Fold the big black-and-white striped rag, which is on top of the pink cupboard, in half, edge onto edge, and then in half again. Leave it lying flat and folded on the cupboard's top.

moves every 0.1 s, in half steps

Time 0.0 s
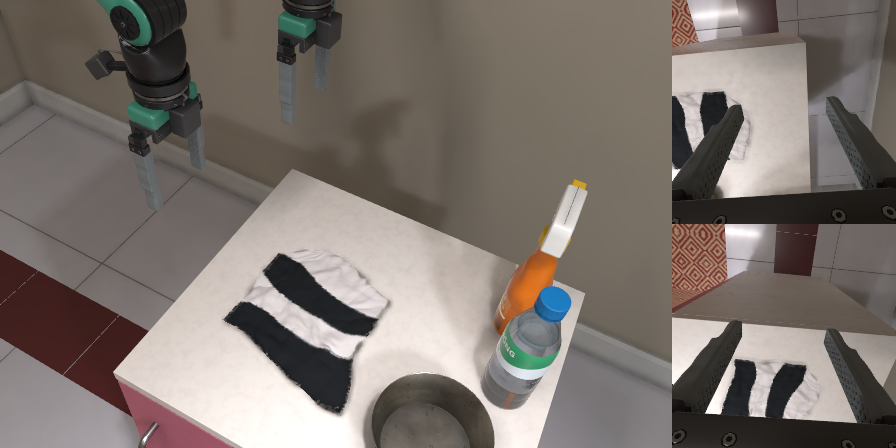C548 R460647391500600500546500589080e422543412 L501633421500600500546500589080e484527459

R500500500500500500460 L500500500500500500460
R504502512500486496460 L498510508497514499460
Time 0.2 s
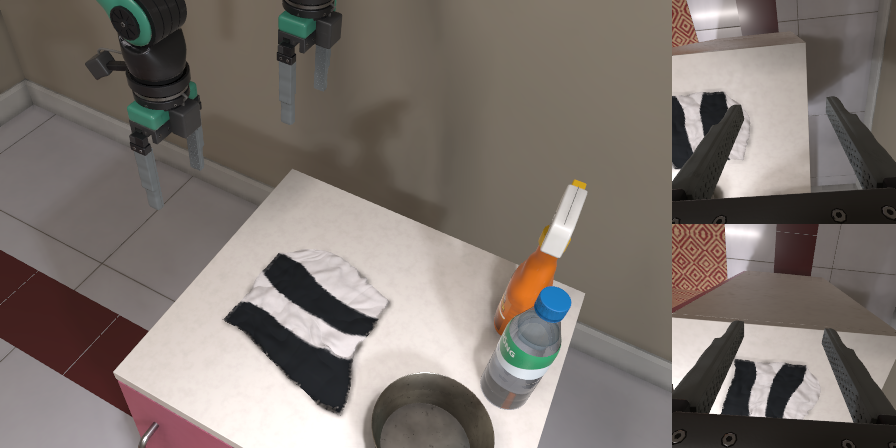C548 R460647391500600500546500589069e422543412 L501633421500600500546500589080e484527459

R512504530501464490460 L491524521493536499460
R517506548502442483500 L485538535489558497500
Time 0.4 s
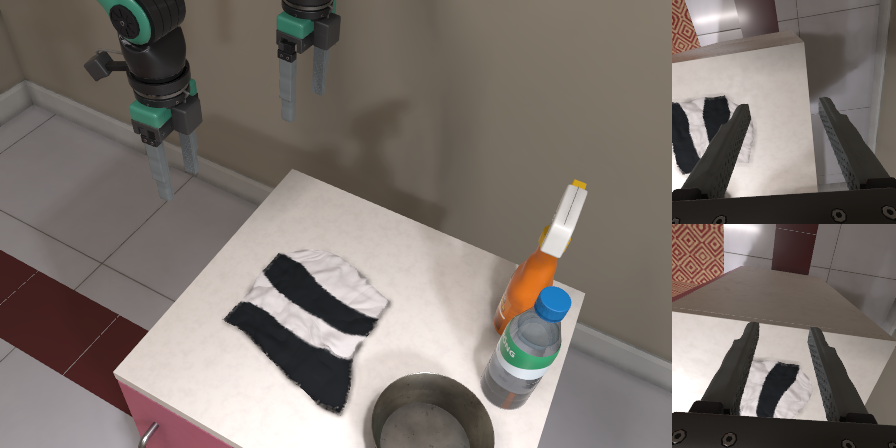C548 R461647393503600500537499593040e422543413 L500635423500600498554501584059e484528461

R520506558503430480500 L482542546485570497470
R522502561503426480500 L481538549484574495500
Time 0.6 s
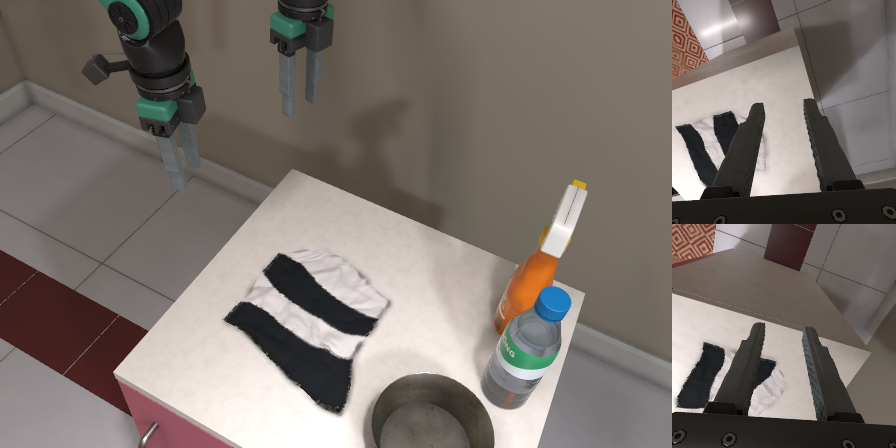C548 R463648398508600502518497598036e420543414 L499638426500600494570504572036e481532467

R522500561504426482500 L479534554484574495500
R523498563505426484500 L476528556483574493500
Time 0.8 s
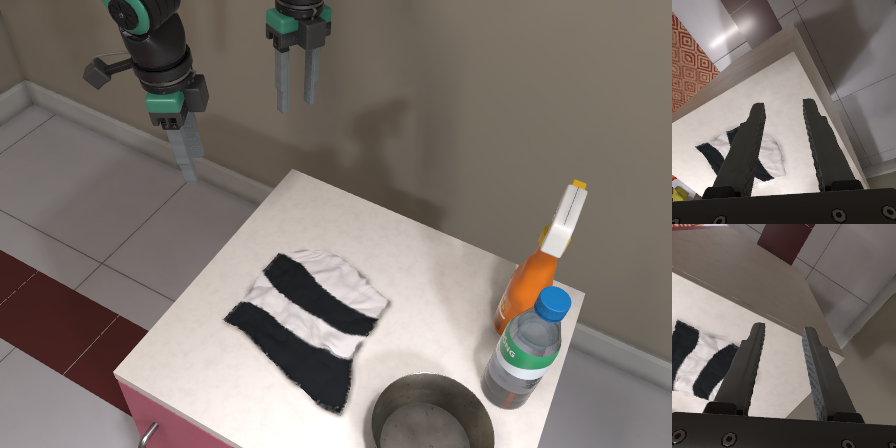C548 R465648403512599505498496600036e418543414 L497641430500599490582506556036e479536474

R522496561505426484500 L475524559481574494500
R523494563505426484500 L473518560481574494500
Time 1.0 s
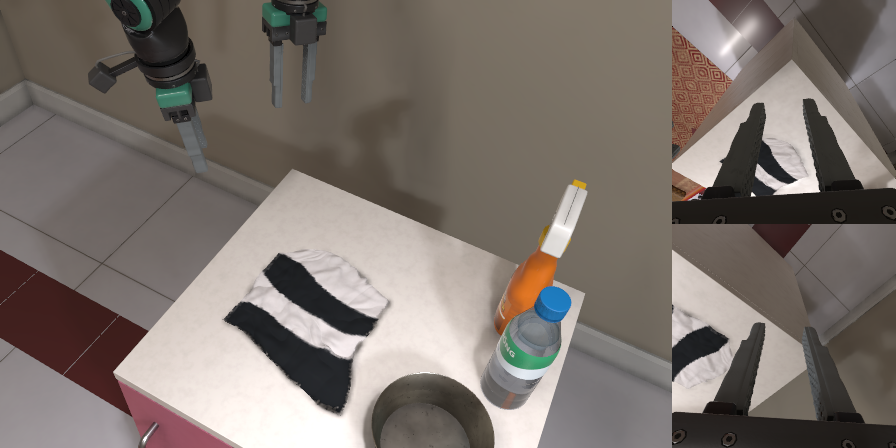C548 R466648407514599509478495597036e417543414 L495642435499599485592507539036e476539482

R523494563505426484500 L473514563481576494500
R522492561505426484500 L471512564482576492500
